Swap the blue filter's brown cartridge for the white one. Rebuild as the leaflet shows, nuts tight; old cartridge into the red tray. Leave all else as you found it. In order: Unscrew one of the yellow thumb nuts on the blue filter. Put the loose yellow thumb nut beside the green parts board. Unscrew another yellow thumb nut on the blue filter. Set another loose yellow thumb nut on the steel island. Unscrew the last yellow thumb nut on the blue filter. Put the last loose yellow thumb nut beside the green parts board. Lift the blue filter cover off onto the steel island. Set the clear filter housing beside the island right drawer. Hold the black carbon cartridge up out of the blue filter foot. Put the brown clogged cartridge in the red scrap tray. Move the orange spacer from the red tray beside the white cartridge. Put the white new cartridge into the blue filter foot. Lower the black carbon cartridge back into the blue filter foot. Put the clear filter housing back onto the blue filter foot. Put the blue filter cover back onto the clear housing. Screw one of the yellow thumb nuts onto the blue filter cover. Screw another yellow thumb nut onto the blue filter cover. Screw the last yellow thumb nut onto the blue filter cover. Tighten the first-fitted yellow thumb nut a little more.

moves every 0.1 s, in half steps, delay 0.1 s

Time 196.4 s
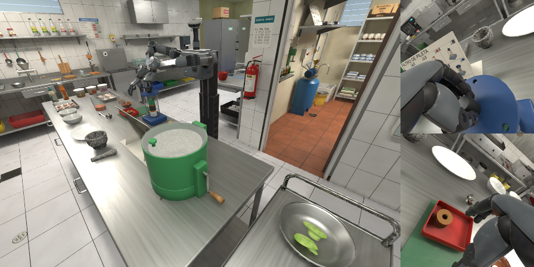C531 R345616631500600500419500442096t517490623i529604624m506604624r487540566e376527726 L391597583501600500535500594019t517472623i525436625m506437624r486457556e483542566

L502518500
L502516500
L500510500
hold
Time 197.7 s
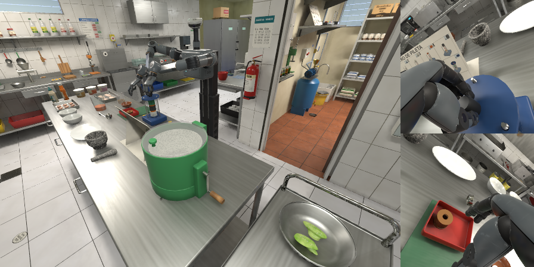C531 R345616630500600500419500442096t517490623i529604624m506604624r487540566e376527726 L391604582500600500535500594019t517472623i525436625m506437624r486457556e483546566

hold
hold
L500502500
R500498500t500502500i500496500m500497500 L500504500t503479493i499511496m500510496
R500482500500498500500t500507501i499490501m500491500 L500502500t501493498i500504499m500503499
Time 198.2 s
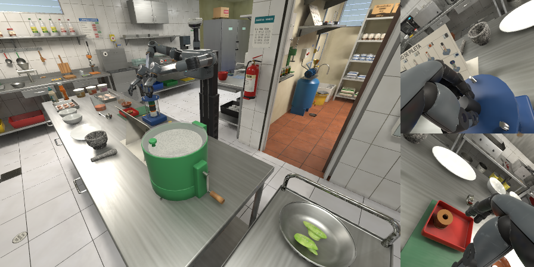C531 R345616630500600500419500442096t517490623i529603625m506603624r487540566e376527726 L391606582500600500535500594019t517472623i525436625m506437624r486457556e483547566

R503472493500496500500t500512501i499487500m500488500 L500500500t500501500i500499500m500499500
R513500475500488500500t500514500i499488500m500488500 Lt500501500i500499500m500499500
R527542455500478500500t500511500i499489500m500488500 Lt500501500i500498500m500498500
R533570439500470500500t500511500i499488500m500488500 L500500500t500502500i500498500m500498500
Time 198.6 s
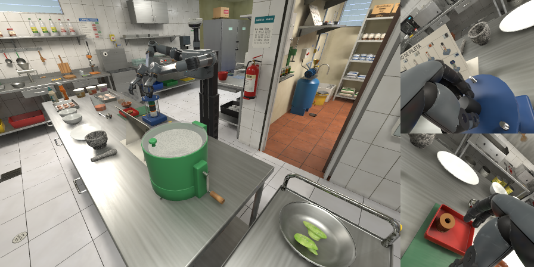C531 R347615627500600500423500436069t517504624i527588625m506590624r487540566e376527725 L391606583500600500535500594023t517474623i525434625m506435625r486457556e483547566

R538584432500466500500t500513500i499489500m500488500e476536430 Lt500505500i501494500m500494500r500501502
R540592431498466500500t500505500i500499500m500499500e479548425 Lt500509500i501491500m500489500r500501505
R540590433498466500500t500513498i500496499m500496499r500500498e484556424 L500496500t500507500m500491500r500501505
R537582438498468500500t500501500i500497500m500496500r500500501 L500484500m500495500r500501506
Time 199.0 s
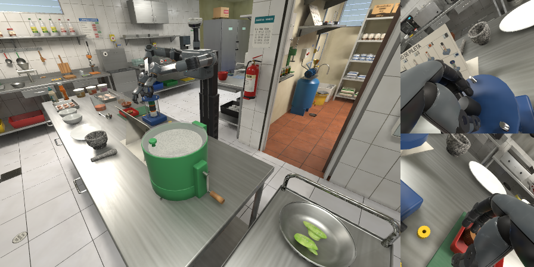C531 R356636611500600501444501417046t517516623i526579625m506580624r487540566e370537706 L391606582500600500535500594040t517481623i526425625m506425625r487459561e483547566

R534572445498472499500t500499500i500499500m500498500r500500501 L500468500i500499500m500499500r500501505
R525556457498478499500t500508499i500494499m500495499r500500499 L502454500r500501504
R516536472498484500500t500501500i500499500m500499500r500501500 L509446494500502500500e511472495
R509518486t500507500i500496500m500496500r500500499 L534458470500504500500r500500501e543470480
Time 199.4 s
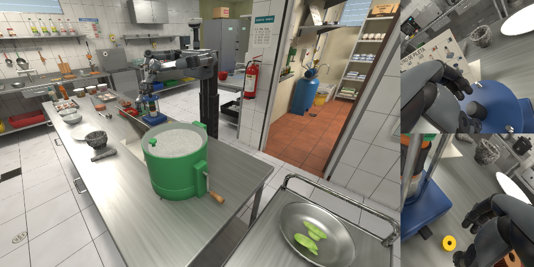C531 R361648602501600501457501410036t517521623i526574624m506575624r487540566e370546697 L391598582500600500535500594043t517483623i526424625m506424625r487460566e484545566

Rt500496501i500502501m500501501r500500501 L561476445500508500500r500500501
L580492428502510500500
Ri500502500 L587498422502510500500
L586502421500510500500e610490479
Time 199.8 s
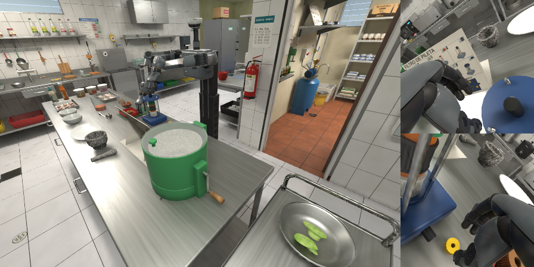C531 R362649601500600500459500409039t517519624i526575625m506575625r487540566e370548696 L405593570500600500540500591043t517483623i526424625m506424625r487460567e499541560

L583508423500510500500
L578522429500512500500
L576538431500512500500
L573556434500510498500
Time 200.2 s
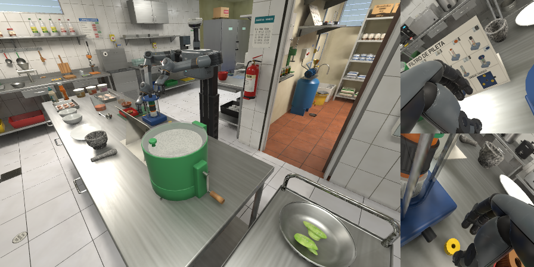C531 R362649600500600500459500409040t517519624i526575625m506575625r487540567e370548696 L423597553499600500548500588043t517483623i526424625m506424625r487460567e523540557

L568566437500510498500
L559564445500508500500e560502513
L553558453500508500500
L537544467500506500500
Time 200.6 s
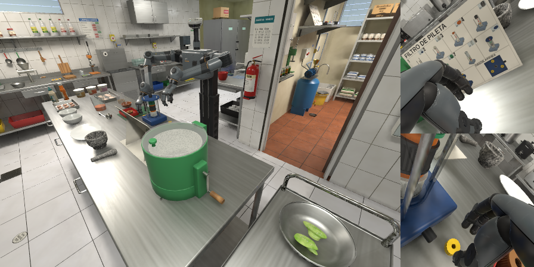C531 R362649600500600500459500409040t517519624i526575625m506575625r487540567e370548696 L437610540500600500554500584043t517483623i526424625m506424625r487460567e539542559

L526530478500504500500
L514514489
hold
L498500500
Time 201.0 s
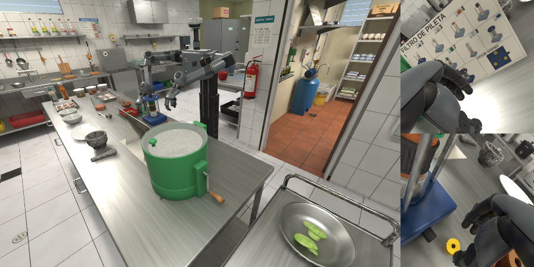C531 R362649600500600500459500409040t517519624i526575625m506575625r487540567e370548696 L442616536500600500557500582043t517483623i526424625m506424625r487460567e544542561

hold
R500502502
R502516500
R501530498
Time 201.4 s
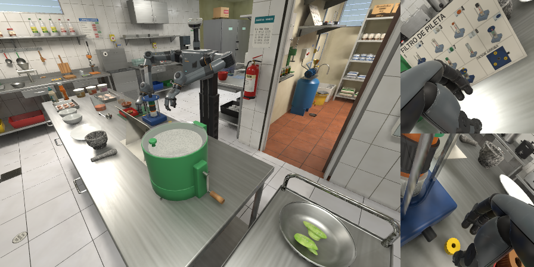C531 R362650600500600500459500409040t517519624i526575625m506575625r487540567e370549696 L441616536500600500557500582043t517483623i526424625m506424625r487460567e544542561

R502536500
R498532500
R500530500
R500526502
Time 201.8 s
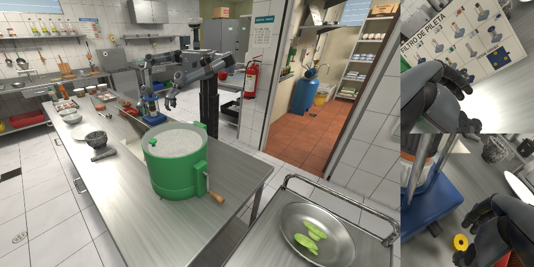C531 R362657600500600500459500409040t517519624i526575625m506575625r487540567e370554695 L441616536500600500557500582043t517483623i526424625m506424625r487460567e544542561

R500514500
hold
R500500500
hold
Rt500504500i500497500m500497500
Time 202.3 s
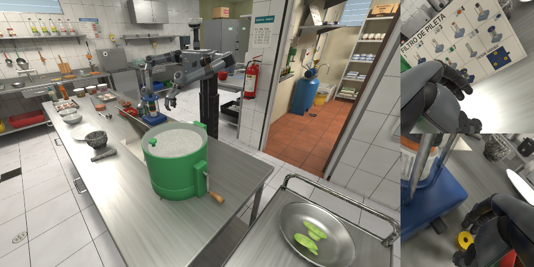C531 R362660600500600500459500409040t517519624i526575625m506575625r487540567e370558695 L441616536500600500557500582043t517483623i526424625m506424625r487460567e544542561

R500502500t500506500i500495500m500495500
R502502500t500506500m500495500
Rt500505500i500495500m500495500
Rt500505500i500495500m500495500
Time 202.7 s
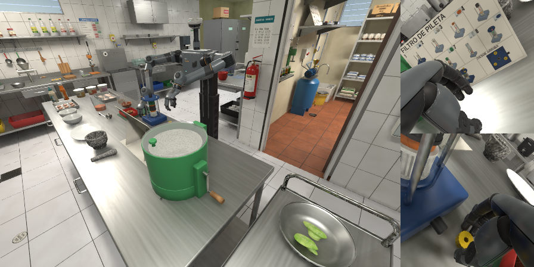C531 R362660600500600500459500409030t517524624i526570625m506570625r487540567e370558695 L441616536500600500557500582043t517483623i526424625m506424625r487460567e544542561

Rt500505500i500495500m500495500
Rt500499500i500498500m500499500
Rt500507498i500497499m500497498r500500499
Rt501516495i500494498m500493497r500500497
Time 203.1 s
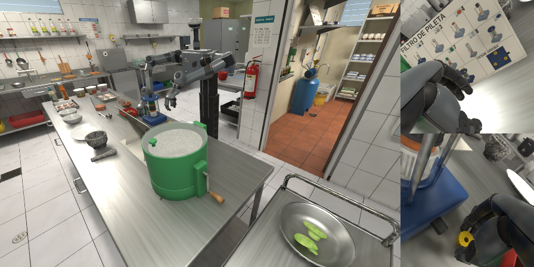C531 R362660600500600500459500409025t517525624i525567625m506567625r487540567e370558695 L441616536500600500557500582043t517483623i526424625m506424625r487460567e544542561

Rt502522493i499491497m500491496
Rr500500497
Ri499490497m500490496r500500497
Rr500500497
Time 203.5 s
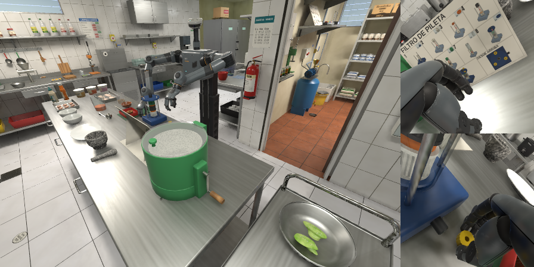C531 R362660600500600500459500409022t517529623i525566624m506567624r487540563e370558695 L441616536500600500557500582043t517483623i526424625m506424625r487460567e544542561

R500490500r500500497
R500480500e498478500
R500472500r500501497e498472500
R500470500e499470502
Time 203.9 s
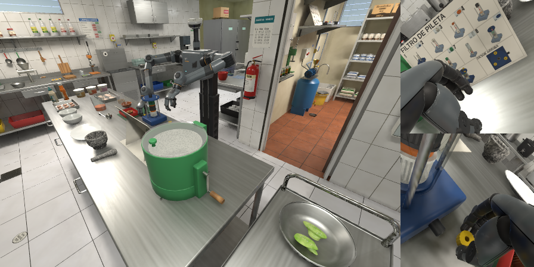C531 R362657600500600500459500409022t516529623i525566624m506567624r487541560e370556695 L441616536500600500557500582043t517483623i526424625m506424625r487460567e544543561

R498480500
R500494502t503519494r500501499
hold
L500500500
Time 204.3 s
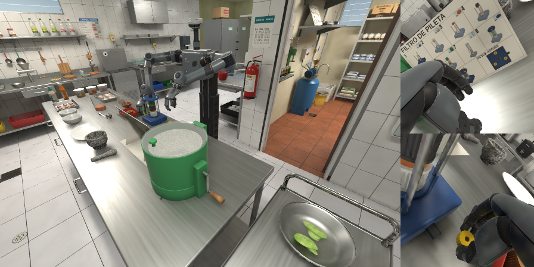C531 R362654600500600500459500409022t517529623i525566624m506567624r487542557e370552695 L441616536500600500557500582043t517483623i526424625m506424625r487460567e544542561

R502496500
R502478500500502500500
R500456500500506500500
R500428500500510500500
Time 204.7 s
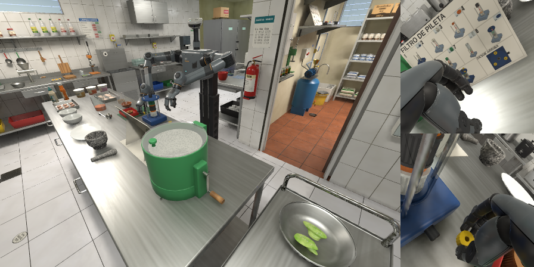C531 R362651600500600500458500409022t517529623i525566624m506567624r487542557e370550695 L441616536500600500557500582043t517483623i526424625m506424625r487460567e544542561

R500406502502514500500
R500390500502516500500e509416510
R500384500500518500500e513414513
R500382500500518502500
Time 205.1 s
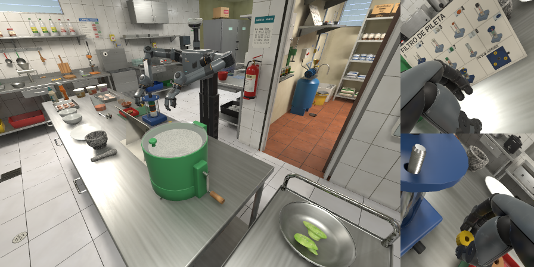C531 R362630600500600500448500414021t517529623i525566624m506566624r487542557e370536698 L441616536500600500557500582043t517483623i526424625m506424625r487460567e544542561

R500382500502518500500
R500380498502518500500
R504386493502518500500e523440509
R519400469502520500500e524446478
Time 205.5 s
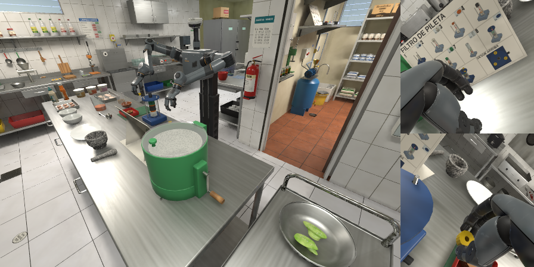C531 R362601600500600499436500423021t517529623i525566624m506566624r487542557e375518703 L441616536500600500557500582043t517483623i526424625m506424625r487460567e544542561

R536424442502520500500e522460446
R551456418502520501500e523476413
R560484406502518501500e525490396
R560496406500516500500e531498394
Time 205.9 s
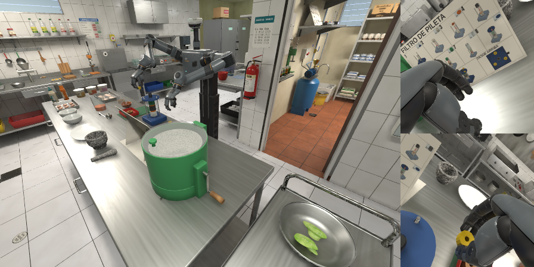C531 R373591584501600500425501434021t517529623i525566624m506566624r487542557e381513687 L441616536500600500557500582043t517483623i526424625m506424625r487460567e544542561

R551500420500514500500
R537504446499512502500
R520508471498508500500
R508506490
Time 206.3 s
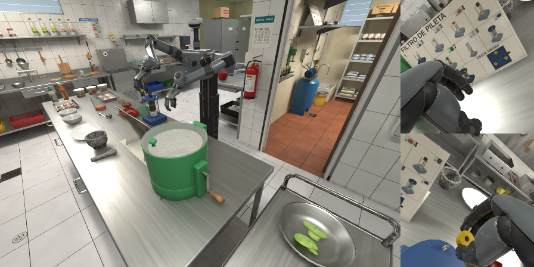C531 R381591571500600500420500440021t517529623i525566624m506566624r487542557e385513674 L442616535500600500557500582043t517483623i526424625m506424625r487460567e544542561

hold
R498502500
hold
R500502500
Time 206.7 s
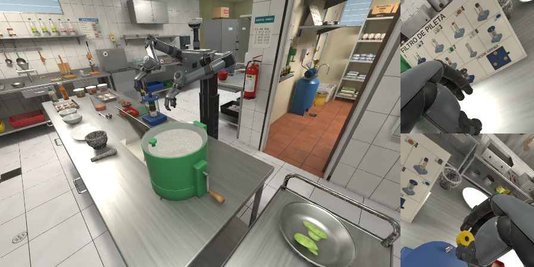C531 R381592571501600500419500441021t517529623i525566624m506566624r487542557e386514672 L441616536500600500557500582043t517483623i526424625m506424625r487460567e544542561

R502512500
R502524500
R502530500
R500530500
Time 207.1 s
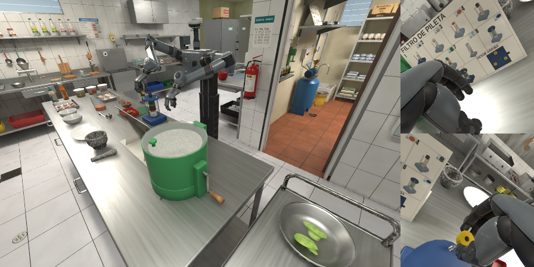C531 R382596571501600500419500441021t517529623i525566624m506566624r487542557e386516671 L442616536500600500557500582043t517483623i526424625m506424625r487460567e544542561

R500528502
R502524501e502506491
R502518500
R500512500
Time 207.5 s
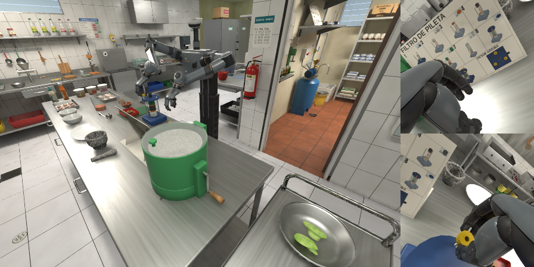C531 R382602571501600500419501441021t517529623i525566624m506566624r487542557e385518669 L441616536500600500557500582043t517483623i526424625m506424625r487460567e544542561

R500510502
R500508502
R500508500
hold
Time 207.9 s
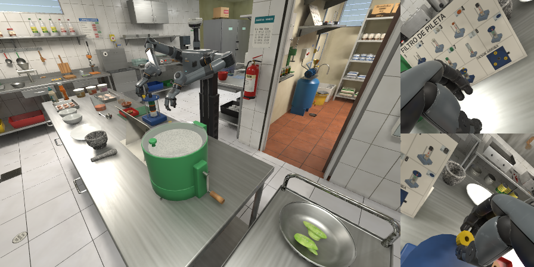C531 R382603571501600500419500441021t517529623i525566624m506566624r487542557e385519669 L441616536500600500557500582043t517483623i526424625m506424625r487460567e544542561

hold
hold
R500504500
R500508500
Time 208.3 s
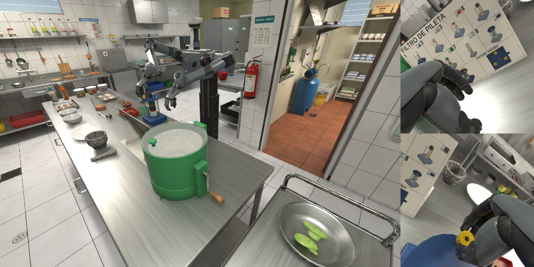C531 R382604571501600500419500441021t517528623i525566624m506566624r487542557e385520669 L441616536500600500557500582043t517483623i526424625m506424625r487460567e544542561

R500510500
R500508500500502500500
R502504500500514502500
R502504500500528502500
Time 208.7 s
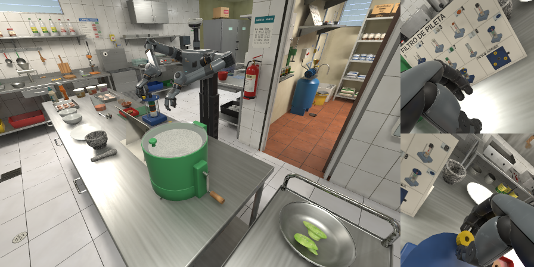C531 R382605571500600500418500442021t517528623i525566624m506566624r487542557e385520668 L441616536500600500557500582043t517483623i526424625m506424625r487460567e544542561

R500504498500548500500e522504464
R500504500502566500500t504520494m500491497r500501499
R500504500502580500500
R500504500502586500500e547524438
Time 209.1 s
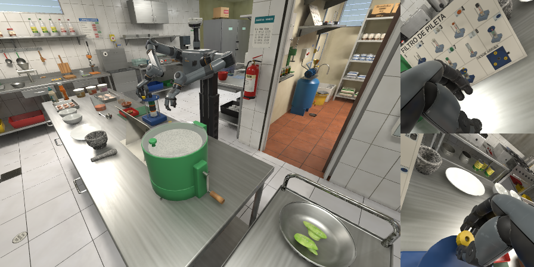C531 R382605571500600500402500478021t517528623i525566624m506566624r486543557e389521661 L442616536500600500557500582043t517483623i526424625m506424625r487460567e544542561

R502504500502580500500
R502504500502566501500
R502504501502540500500
R502504501500514500500
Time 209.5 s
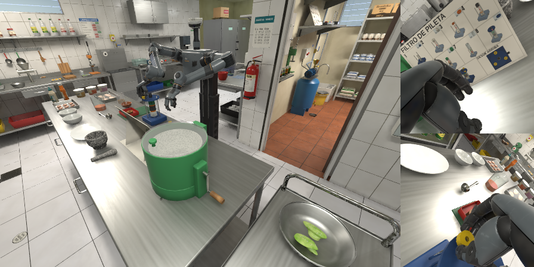C531 R381605571500600500405500531021t517529623i525566624m506567624r486543556e398527650 L442616536500600500557500582043t517483623i526424625m506424625r487460567e544542561

hold
hold
R502500501t503515496i499492498m500493498
R502498500t501505499i500497499m500498499
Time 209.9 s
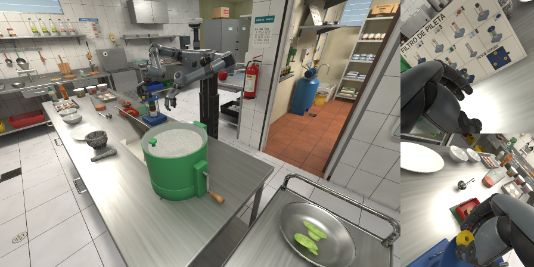C531 R381605571500600500406500534022t517529623i525567624m506567624r486543556e399528649 L441616536500600500557500582043t517483623i526424625m506424625r487460567e544542561

R502498500t500499500i500501500m500501500
R503498503t500499500i500501500m500501500
R507498521t500498500i500501500m500501500
R509498539t500498500i500502500m500502500
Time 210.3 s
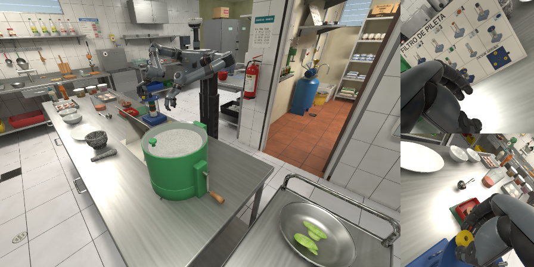C531 R382605571500600500406500534026t518527623i526569624m506568624r486543556e399528649 L441616536500600500557500582043t517483623i526424625m506424625r487460567e544542561

R489498540t499495500i500503500m500504500r500499502
R467498526t499495500r500499505e484490518
R469500491i500502500r500499505e504506493
R484502457t500498500m500501500r500499505
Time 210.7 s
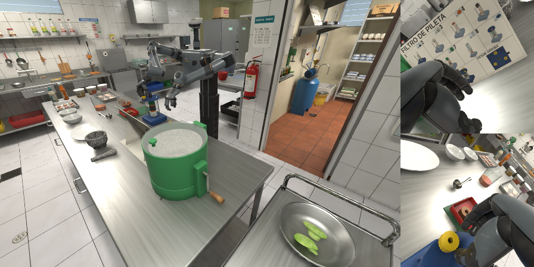C531 R378605577500600500406500534035t515521623i526573624m506572624r487542560e395525653 L441616536500600500557500582043t517483623i526424625m506424625r487460567e544542561

R483502442r500499505
R478500441t508502500r500499504
R510502453t510508500r500499503
R549504470t505508500
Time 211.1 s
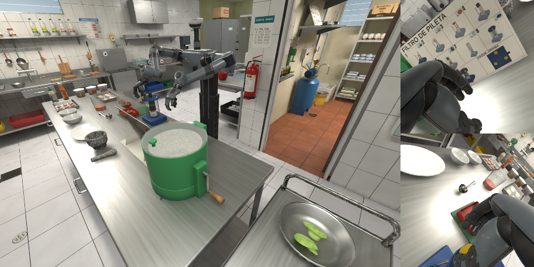C531 R376604567500600500406500534039t516518623i526573624m506573624r487541565e400531648 L442616536500600500557500582043t517483623i526424625m506424625r487460567e544542561

R551500507t500502500
R536494541t498500500e482466521
R530498557e474458531
R521498557m500490498
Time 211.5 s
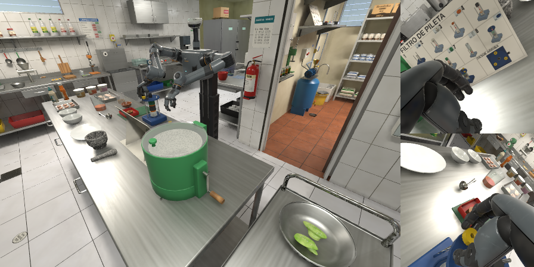C531 R384605569499600499406500533040t517521623i526576625m506580626r487540566e401529647 L441616535500600500557500582043t517483623i526424625m506424625r487460567e544542560

R487500548m500493499
R449500530i499492499m500499500
R452502495i500497500
R473502461i500500501m500502500
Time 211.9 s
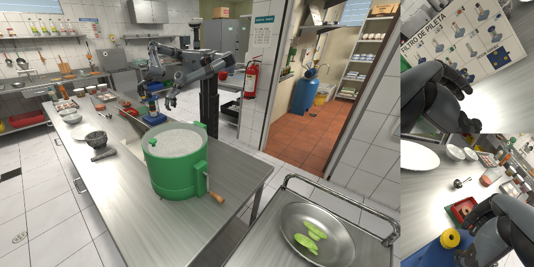C531 R379605577500600499406500534035t517521623i526572624m506572624r487540566e395524654 L442616536500600500557500582043t517483623i526424625m506424625r487460567e544542561

R477502446i500501500
R477502444t507504501i500501500
R510502455t508510500
R551502470t505508500e537506473
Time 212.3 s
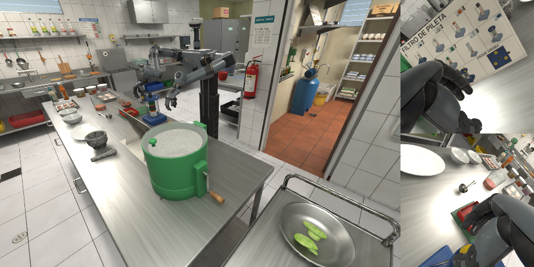C531 R378605566501600500406500534038t517519624i526573625m506573624r487540566e401532646 L442616535500600500557500582043t517483623i526424625m506424625r487460567e544542561

R553500506t500502500e513482495
R536496539
R528498557t498499500m500494499
R521498557t499499500m500489499
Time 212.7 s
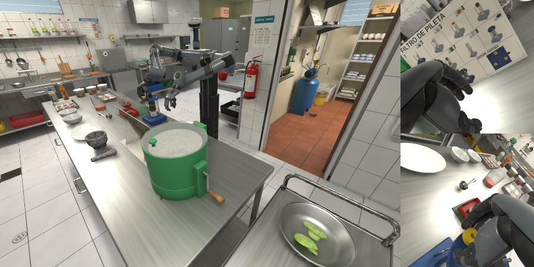C531 R384605571499600499406500533040t517521624i526579625m506577625r487540566e400527649 L441616536500600500557500582043t517483623i526424625m506424625r487460567e544542560

R487500548i499494499m500493499
R449500530i499492499m500499500
R452502495i500497500m500501500
R473502461i500500501m500502500
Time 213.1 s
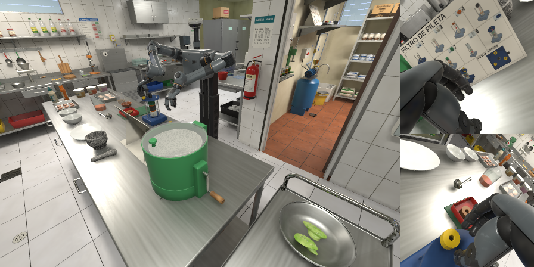C531 R379605577500600499406500534035t517521624i526572624m506571624r487540566e395525654 L442616536500600500557500582043t517483623i526424625m506424625r487460567e544542561

R480502447i500501500e532530462
R479502443t507504500e536532461
R510502453t508510500e537524465
R549502470t505508499
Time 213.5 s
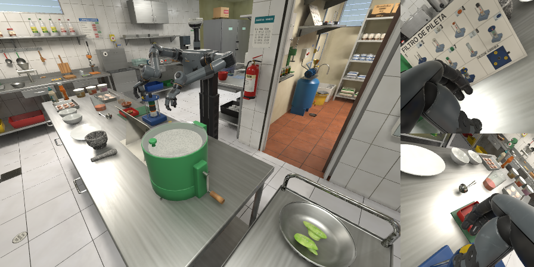C531 R376605567500600500406500534039t516518624i526573625m506573624r487540566e400531647 L442616536500600500557500582043t517483623i526424625m506424625r487460567e544542561

R553498506t501502500
R536496541t499499500
R528500557
R521498557m500490498
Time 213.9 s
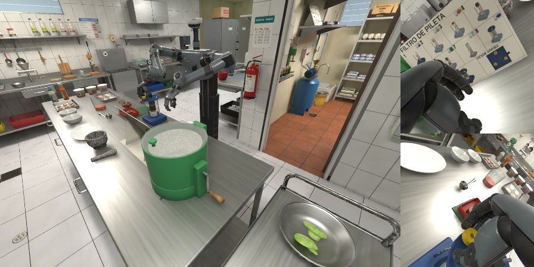C531 R384605569499600499406500533040t518521624i526576625m506580626r487540566e401529647 L441616535500600500557500582043t517483623i526424625m506424625r487460567e544542560

R487500548m500493499
R450500532i499492500m500499500e473490527
R452502495i500497500e496506501
R473502461i500499500
